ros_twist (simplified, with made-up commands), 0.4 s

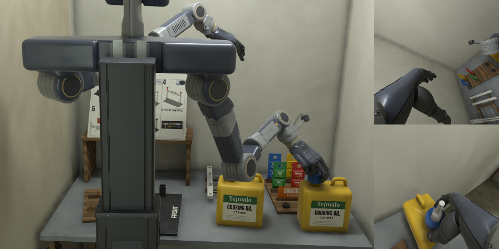R 334 -635 207, 21 -35 -91, -86 -52 0, 60, tips 13 8 124, 24 83 126, 6 82 125, -10 41 57, -22 41 51. L 561 -319 582, 36 -10 -93, -14 98 -16, 96, tips 15 12 123, 21 -106 124, 4 -106 125, -13 -107 122, -28 -104 102. Base. Camera -1290 -114 859, 96 -3 -28, -2 -100 2

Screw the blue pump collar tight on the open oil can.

right_twist: {linear: {x: -0.004, y: -0.002, z: -0.001}, angular: {x: 0.03, y: -0.01, z: 1.83}}
right_gripper: {position: 0.060}
right_thumb: {thumb_x: 0.003, thumb_y: 0.001, thumb_z: 0.001}
right_index: {index_x: -0.001, index_y: -0.003, index_z: 0.000}
right_middle: {middle_x: 0.000, middle_y: 0.000, middle_z: 0.000}
right_ring: {ring_x: 0.000, ring_y: 0.001, ring_z: 0.010}
right_little: {little_x: -0.002, little_y: 0.000, little_z: 0.016}
left_twist: {linear: {x: -0.002, y: 0.002, z: 0.001}, angular: {x: 0.00, y: 0.00, z: 0.00}}
left_gripper: {position: 0.096}
left_thumb: {thumb_x: 0.000, thumb_y: 0.000, thumb_z: 0.000}
left_index: {index_x: 0.000, index_y: 0.000, index_z: 0.000}
left_middle: {middle_x: 0.000, middle_y: 0.000, middle_z: 0.000}
left_ring: {ring_x: 0.000, ring_y: 0.000, ring_z: 0.000}
left_little: {little_x: 0.000, little_y: 0.000, little_z: 0.000}
cmd_vel: {linear: {x: 0.000, y: 0.000}, angular: {z: 0.000}}
